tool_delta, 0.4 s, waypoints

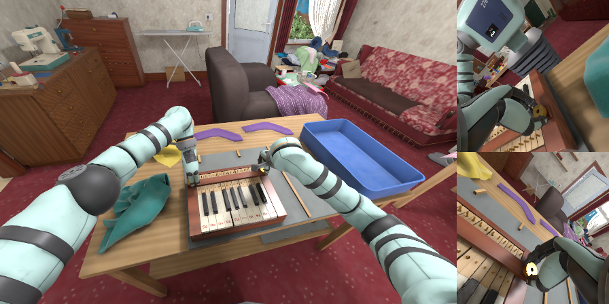R 143 461 394, 0 100 1, -3 -1 100, 12, tips 1 26 102, 20 47 104, 6 54 106. L -106 461 340, 0 100 0, -46 0 89, 10, tips 20 -27 104, 19 -57 106, 5 -43 101. Base. Head -12 33. Camera 547, 3 69 72, 100 -4 0

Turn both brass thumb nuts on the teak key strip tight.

R497500499500499501489t523527488i497490496m499482492 L502499501500501501490t492472486i498522491m500498501 B500500500 E501500
